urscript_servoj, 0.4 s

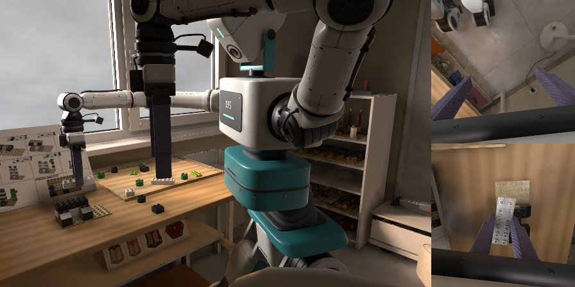R joints 91 32 -91 62 91 -91 12, 591 -258 122, 0 0 -100, -30 95 0, 31. L joints -18 132 42 114 -47 88 -135, 355 260 316, 0 0 -100, 0 100 0, 128. Torso joints 307. Base. Camera 393 811 467, -24 -95 -22, -97 25 0
servoj([1.5961, 0.5670, -1.5863, 1.0882, 1.5940, -1.5821, 0.2129]) # right
rq_move(194) # right
servoj([-0.3191, 2.3064, 0.7291, 1.9847, -0.8261, 1.5303, -2.3551]) # left
rq_move(0) # left
set_torso([0.307])
set_base([0.000, 0.000, 0.0000])

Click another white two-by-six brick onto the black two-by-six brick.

servoj([1.5610, 0.4272, -1.5780, 0.9622, 1.5646, -1.5535, 0.0505]) # right
rq_move(254) # right
